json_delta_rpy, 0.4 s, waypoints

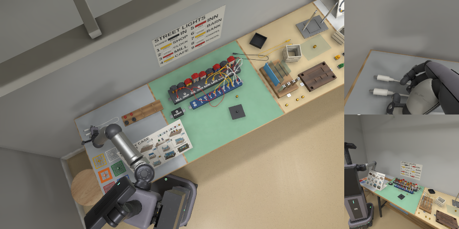R 604 -300 31, 55 20 -81, 33 -94 0, 10, tips 14 23 91, 14 56 92, 6 36 62, -8 34 55. Base. Camera -192 -190 1687, 16 -23 -96, -95 -30 -9

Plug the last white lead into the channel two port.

{"arm": {"position": {"x": 29.5, "y": 9.7, "z": -33.6}, "thumb": {"thumb_x": -0.5, "thumb_y": -0.3, "thumb_z": -0.1}, "index": {"index_x": -0.2, "index_y": 0.5, "index_z": 0.0}, "middle": {"middle_x": 0.0, "middle_y": 0.0, "middle_z": 0.1}, "ring": {"ring_x": 0.0, "ring_y": 0.0, "ring_z": -0.4}}, "base": {"forward": -0.1, "left": -0.1, "turn_left": 0.0}}
